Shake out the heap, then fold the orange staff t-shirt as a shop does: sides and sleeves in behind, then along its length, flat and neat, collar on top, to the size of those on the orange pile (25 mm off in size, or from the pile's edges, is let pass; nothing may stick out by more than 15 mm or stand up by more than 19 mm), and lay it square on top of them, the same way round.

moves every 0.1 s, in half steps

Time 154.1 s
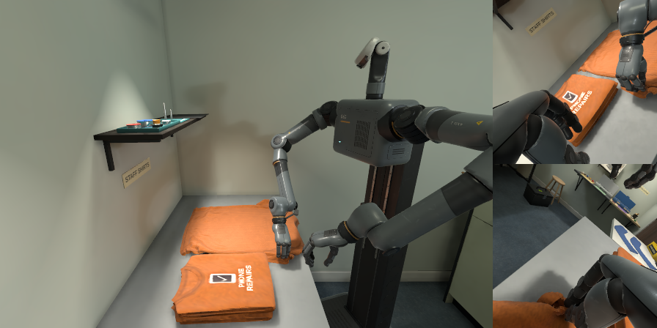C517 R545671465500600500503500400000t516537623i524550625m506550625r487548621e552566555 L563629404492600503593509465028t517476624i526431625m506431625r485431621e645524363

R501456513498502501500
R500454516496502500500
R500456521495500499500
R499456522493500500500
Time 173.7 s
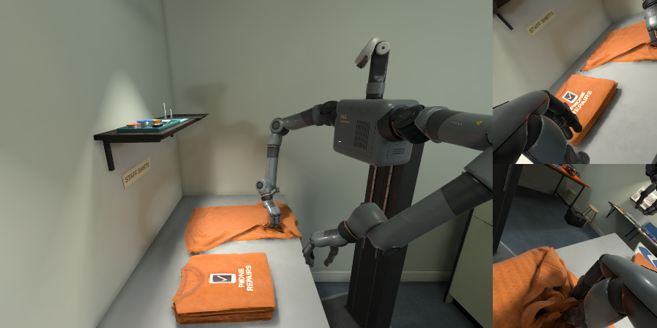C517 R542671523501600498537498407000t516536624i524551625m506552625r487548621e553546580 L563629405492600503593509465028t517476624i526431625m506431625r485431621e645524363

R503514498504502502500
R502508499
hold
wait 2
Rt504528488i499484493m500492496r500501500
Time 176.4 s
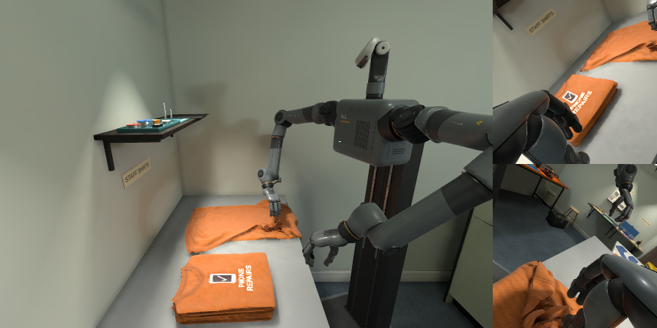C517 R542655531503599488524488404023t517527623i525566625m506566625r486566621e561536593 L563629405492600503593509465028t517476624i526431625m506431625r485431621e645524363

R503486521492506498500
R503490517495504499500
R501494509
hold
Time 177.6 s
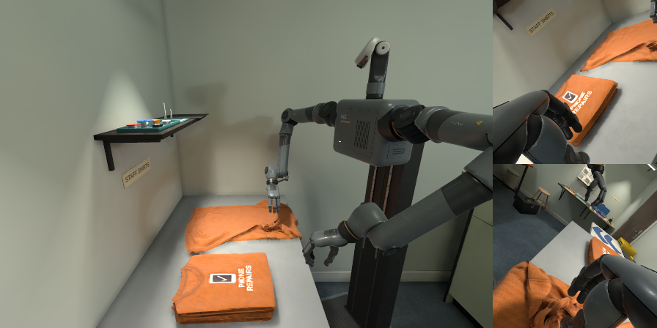C517 R544654536501599488491488401028t517525623i526569625m506569625r485569621e572535603 L563629405492600503593509465028t517476624i526431625m506431625r485431621e645524363

R506506503504532500500
R505506504504530500500
R506506503503530498500
R505506501503530498500
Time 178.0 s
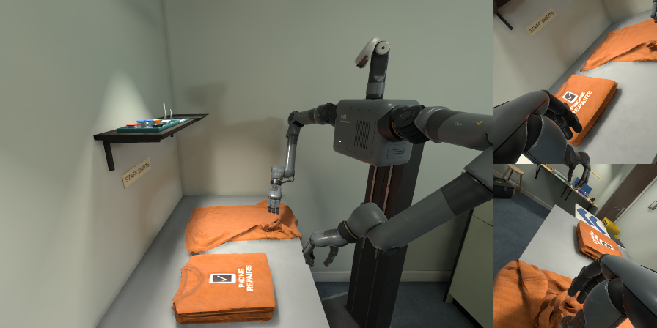C517 R546655536500600491468491406028t517525623i526569625m506569625r485569621e585541608 L563629405492600503593509465028t517476624i526431625m506431625r485431621e645524363

R504506502506532499500
R500506504507532500500e604566509
R501508506505534501500
R500508504504534500500
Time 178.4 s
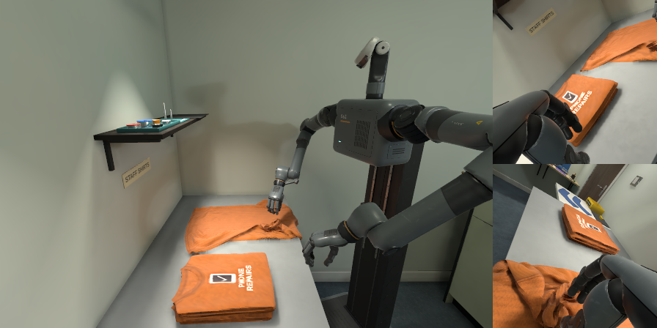C517 R547657537500600495446496416028t517525623i526569625m506569625r485569621e605553610 L563629405492600503593509465028t517476624i526431625m506431625r485431621e645524363

R499510503506532499500
R500510500506532499500
R500510500505532501500
R499510498503532501500
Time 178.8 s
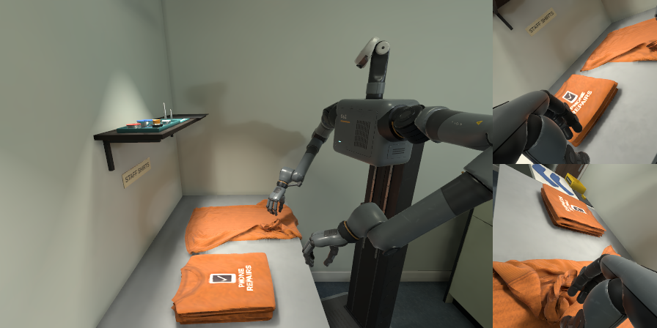C517 R547659538500600499427500431028t517525623i526569625m506569625r485569621e622565604 L563629405492600503593509465028t517476624i526431625m506431625r485431621e645524363

R499510498503534501500
R501510497501534502500
R502512499500532500500
R499514498500532500500
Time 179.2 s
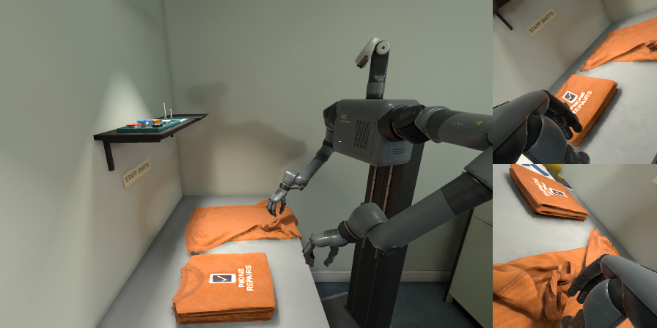C517 R548661538501600500413500452028t517525623i526569625m506569625r485569621e636575593 L563629405491600503593509465028t517476624i526431625m506431625r485431621e645524363

R499516498501532502500
R502516499501532502500
R500516500500532500500
R500522500500526500500
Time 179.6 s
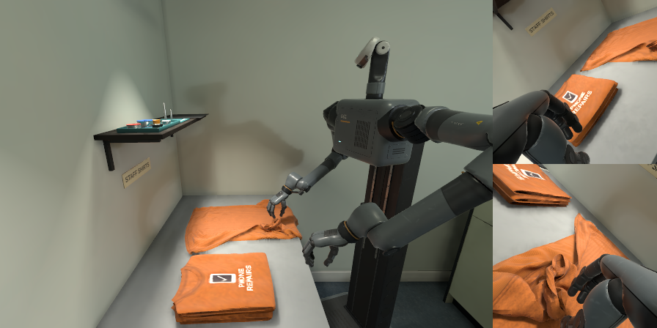C517 R548665538500600500403500474028t517525623i526569625m506569625r485569621e646583578 L563629405491600503593509465028t517476624i526431625m506431625r485431621e645524363

R500526500500520500500
R499528498
R499530498501504502500
R500528500
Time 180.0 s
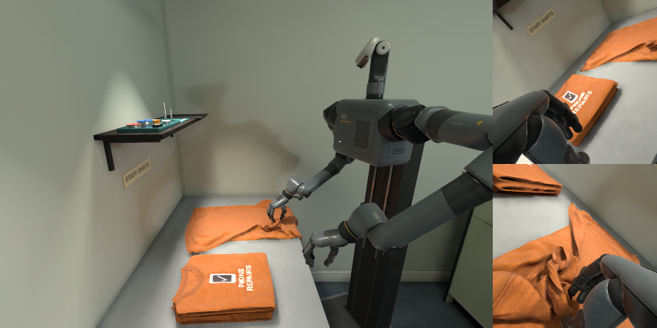C517 R548671538500600500401500484028t517525623i526569625m506569625r485569621e647587569 L563629405492600503593509465028t517476624i526431625m506431625r485431621e645524363

R500520500500500500500
R500510500
hold
hold
R500500500t500501500i500499500m500499500r500498500
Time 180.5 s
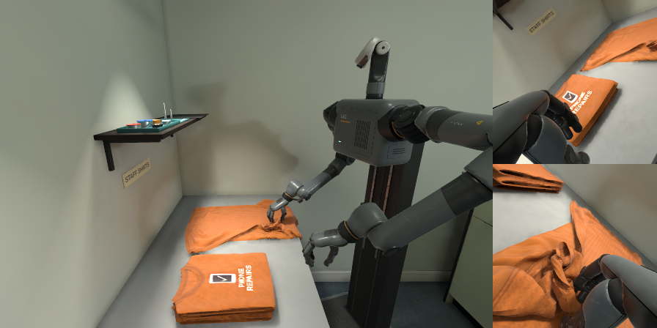C517 R548674538500600500401500484028t517525623i526569625m506569625r485569621e647587568 L563629405492600503593509465028t517476624i526431625m506431625r485431621e645524363

Rt500505500i500495500m500495500r501494500
hold
Rt500504500i500495500m500495500r501494500
Rt500503500i500495500m500495500r501494500
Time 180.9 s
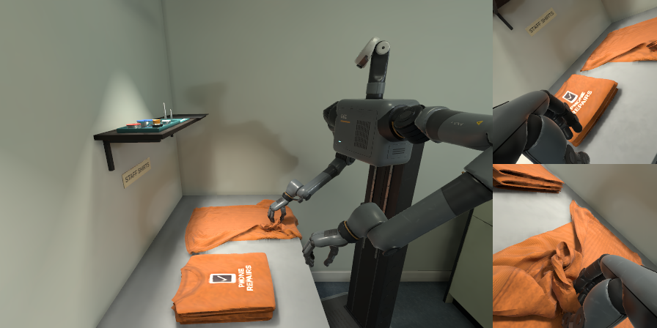C517 R548674538500600500401500484018t517529623i525564625m506564625r486562621e647587568 L563629405492600503593509465028t517476624i526431625m506431625r485431621e645524363

Rt500503500i500495500m500495500r501494500
Rt500503500i499495500m500495500r501494500
Rt500504500i499494500m500495500r501494500
Rt500504500i499494500m500495500r501494500
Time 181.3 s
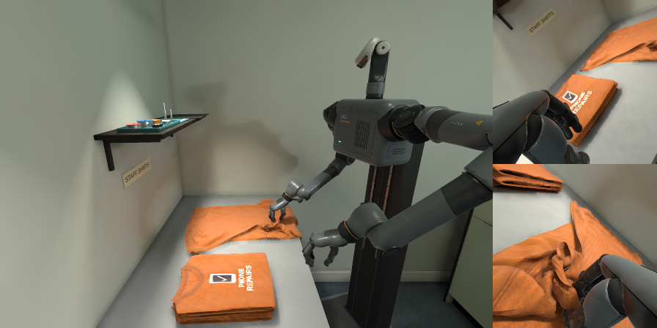C517 R548674538500600500401500484008t517533623i524558625m506558625r487555622e647587568 L563629405492600503593509465028t517476624i526431625m506431625r485431621e645524363

Rt500504500i499494500m500495500r501494499
Rt500504500i499494500m500495500r501494499
Rt500504500i499494499m500494500
Rt500505500i499494499m500494500
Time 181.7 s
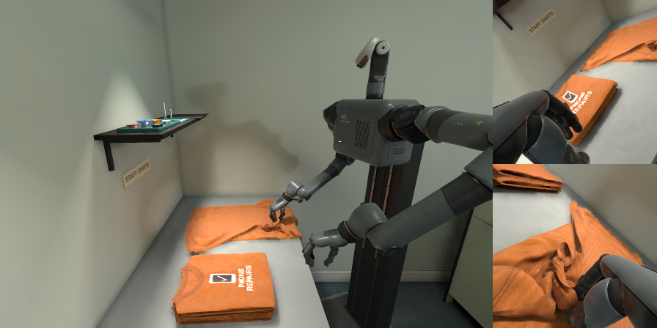C517 R548674538500600500401500484000t517536624i524552625m506552625r487548621e647587568 L563629405492600503593509465028t517476624i526431625m506431625r485431621e645524363

Rt500506500m500494500
Rt501504499i500496499m500498499
Rt502517495i499490497m500494497
Rt504527489i499484493m500491495
Rt505533486i498481491m500489494
Rt505532486
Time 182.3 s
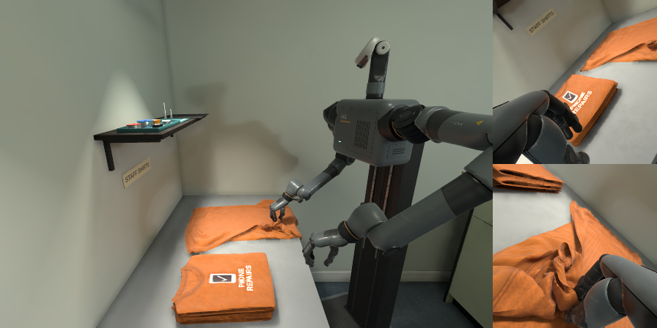C517 R548674538500600500401500484000t515537624i524550625m506550625r487548621e647587568 L563629405492600503593509465028t517476624i526431625m506431625r485431621e645524363

hold
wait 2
R500494500
R500486500
R503480501
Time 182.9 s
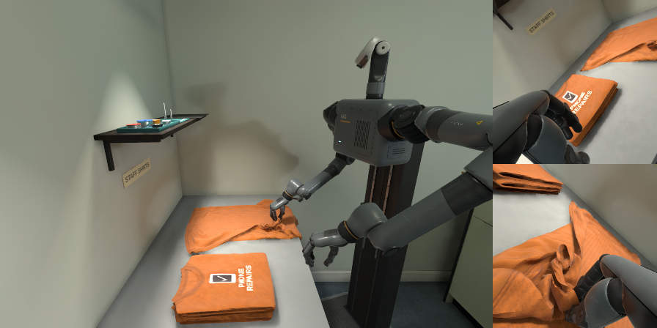C517 R548672538500600500401500484000t515538624i524550625m506550625r487548621e647587569 L563629405492600503593509465028t517476624i526431625m506431625r485431621e645524363

R504478502
R504478502
R503480505
R504480507
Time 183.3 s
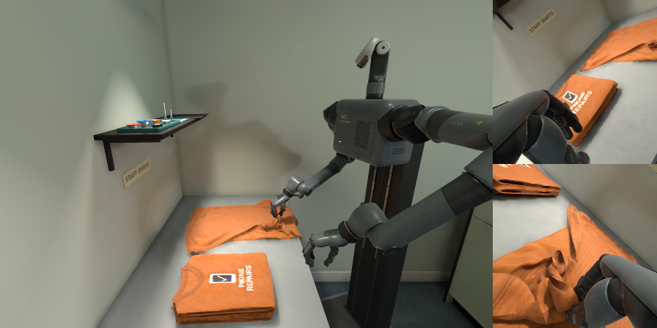C517 R549667539500600500401500484000t515538624i524550625m506550625r487548621e649585571 L563629405492600503593509465028t517476624i526431625m506431625r485431621e645524363

R504482511
R506486515
R507488517500498500500
R506490515
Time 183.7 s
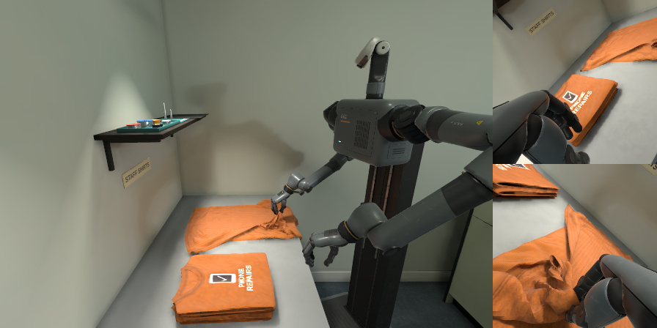C517 R550664542500600500401500483000t515538624i524550625m506550625r487548621e650583574 L563629405492600503593509465028t517476624i526431625m506431625r485431621e645524363

R503494512
R501498506
hold
hold
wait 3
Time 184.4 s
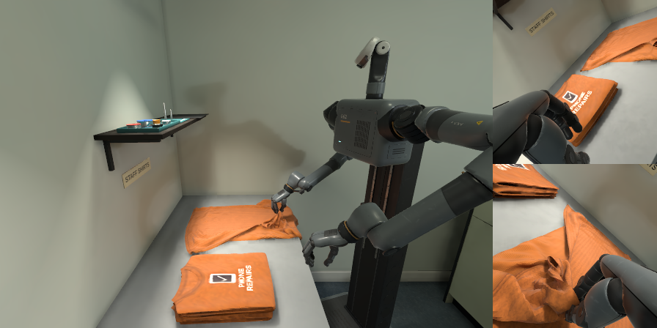C517 R550664543500600500401500483000t515538624i524550625m506550625r487548621e651582576 L563629405492600503593509465028t517476624i526431625m506431625r485431621e645524363

R497502506
R495504512
R493508516
R492512518500502500500
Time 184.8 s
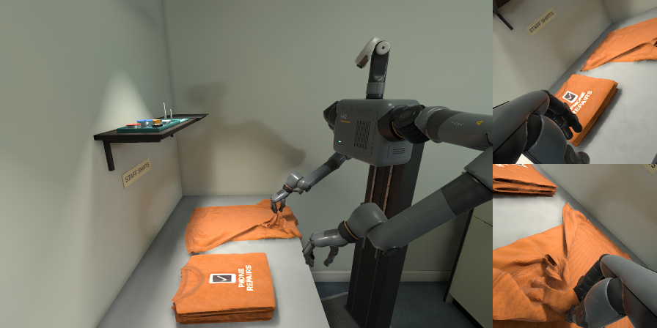C517 R549665546500600500401500483000t515538624i524550625m506550625r487548621e650582577 L563629405491600503593509465028t517476624i526431625m506431625r485431621e645524363

R494514517
R494516513
R493516511
R494518510
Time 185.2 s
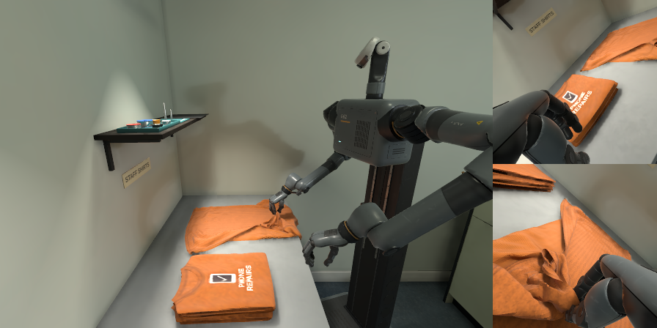C517 R548669549500600500401500484000t515538624i524550625m506550625r487548621e648583577 L563629405492600503593509465028t517476624i526431625m506431625r485431621e645524363

R497520506
R499520505
R498516504
R499510503
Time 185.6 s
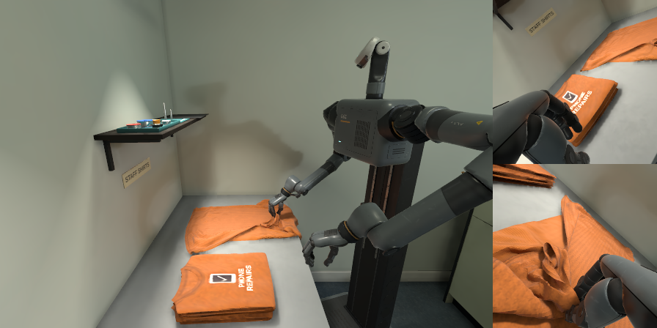C517 R547672549500600500401500484000t515538624i524550625m506550625r487548621e646584576 L563629405492600503593509465028t517476624i526431625m506431625r485431621e645524363

R498506501
hold
R500500500
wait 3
Rt505527488i499485493m500492495r500501501
Rt504512495i500497498m500502498r499508501
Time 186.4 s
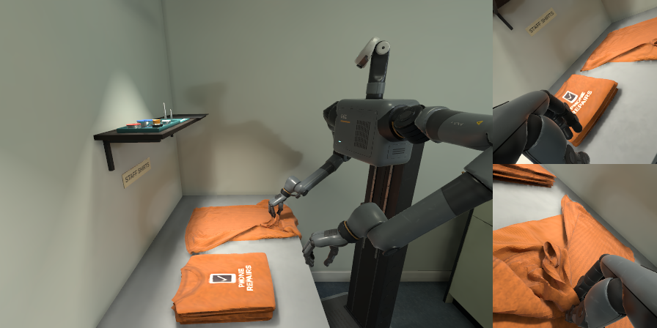C517 R547673550500600500401500484000t515538624i524550625m506550625r487549621e646584576 L563629405492600503593509465028t517476624i526431625m506431625r485431621e645524363

Rt502495499i501511501m500512500r499515501
Rt502489500i501515501m500516500r498517500
Rt502486500i502516500m500516499
Rt501490500i501510499m500508499
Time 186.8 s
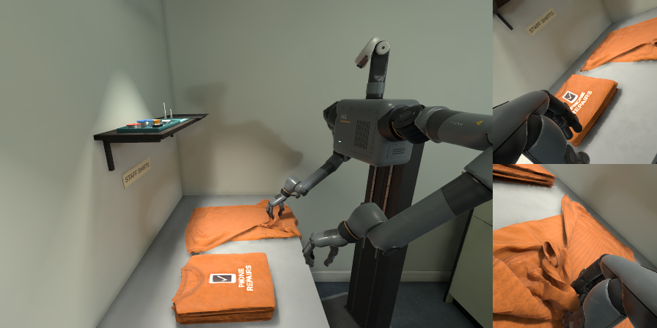C517 R547673550500600500401500484022t517528623i525565625m506567624r486566621e646584576 L563629405492600503593509465028t517476624i526431625m506431625r485431621e645524363

Rt500497500i500504499m500502500
hold
hold
hold
R501498509
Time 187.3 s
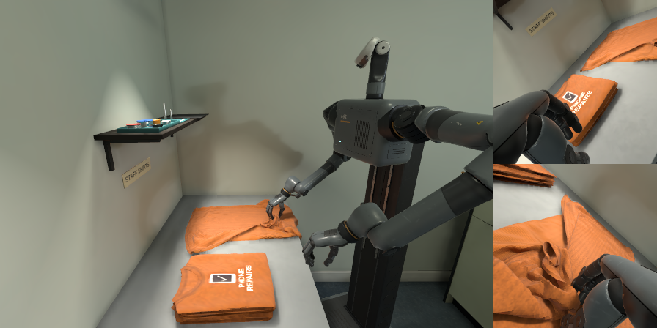C517 R547673550500600500401500484025t517526623i525568624m506567625r486567621e646584576 L563629405492600503593509465028t517476624i526431625m506431625r485431621e645524363

R503494517
R502490524
R503486529500502500500
R503482529500504500500
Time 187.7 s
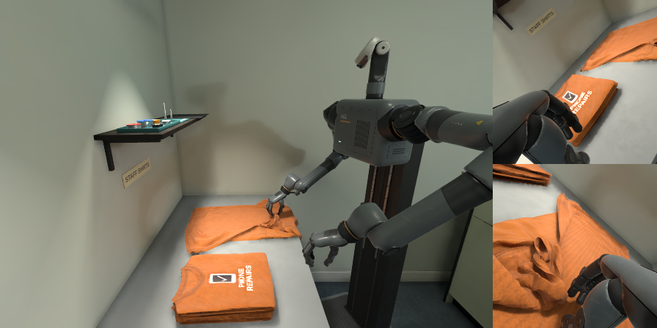C517 R548670555500600500401500485025t517526623i525568624m506567625r486567621e647582580 L563629405492600503593509465028t517476624i526431625m506431625r485431621e645524363

R503478526500506500500
R502476524500508500500
R503474521500508500500
R503472521500508500500e511486512
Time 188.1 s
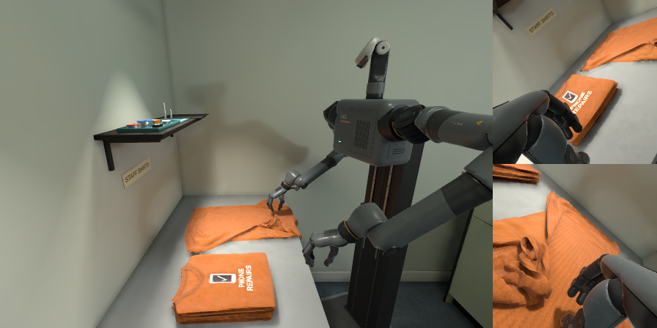C517 R548665560500600500400500490025t517526623i525568624m506567625r486567621e649579582 L563629405492600503593509465028t517476624i526431625m506431625r485431621e645524363

R502468520500508500500e511486512
R502468515502508499500e511486507
R501470513500506500500
R501476509500506500500
